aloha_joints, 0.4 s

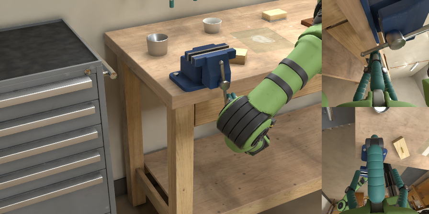R joints 118 24 -112 70 -63 90 -138, 552 -146 1108, 0 0 -100, 0 -100 0, 102. L joints 52 49 -123 114 -105 -46 -115, 333 10 878, 45 -89 2, 15 10 98, 2. Torso joints 741. Camera 112 1228 1555, 30 -81 -50, -94 -33 -2
[0.914, 0.862, -2.145, 1.997, -1.831, -0.811, -2.002, 0.02, 2.063, 0.417, -1.960, 1.230, -1.093, 1.566, -2.417, 1.00, 0.741]

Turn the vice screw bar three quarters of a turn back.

[0.926, 0.868, -2.149, 1.972, -1.836, -0.803, -1.968, 0.00, 2.062, 0.415, -1.960, 1.226, -1.093, 1.568, -2.419, 1.00, 0.741]
